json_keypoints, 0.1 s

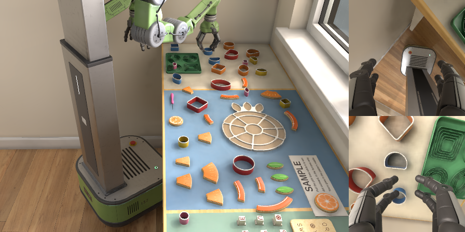R 515 -70 66, -1 0 -100, -92 40 1, 35, tips 18 -25 147, 18 26 147, -18 25 146, -18 -26 146. L 242 184 67, 0 0 -100, 11 -99 0, 126, tips 18 74 147, 18 -74 147, -18 -74 147, -18 74 147. Base. Camera -603 -1264 825, 49 64 -60, 80 -60 2
{"right": {"points": [515.7, -70.9, 186.3, 540.3, -81.3, 66.1, 489.5, -59.3, 66.6], "thumb": [18.4, -25.4, 146.6], "index": [18.4, 26.0, 146.8], "middle": [-18.4, 25.3, 146.4], "ring": [-18.4, -25.8, 146.4]}, "left": {"points": [242.1, 184.1, 186.8, 250.0, 111.3, 66.9, 233.3, 256.5, 66.7], "thumb": [18.4, 74.0, 146.6], "index": [18.4, -74.1, 146.5], "middle": [-18.4, -74.1, 146.5], "ring": [-18.4, 74.1, 146.5]}, "base": [0.0, 0.0, 0.000]}

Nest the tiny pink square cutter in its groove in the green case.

{"right": {"points": [514.7, -70.5, 186.6, 539.5, -81.0, 66.5, 488.5, -59.0, 66.8], "thumb": [18.4, -25.5, 146.5], "index": [18.4, 26.1, 146.7], "middle": [-18.4, 25.5, 146.5], "ring": [-18.4, -25.9, 146.4]}, "left": {"points": [241.2, 184.5, 186.9, 249.3, 111.6, 67.1, 232.6, 256.7, 66.7]}, "base": [18.0, -9.8, 0.020]}
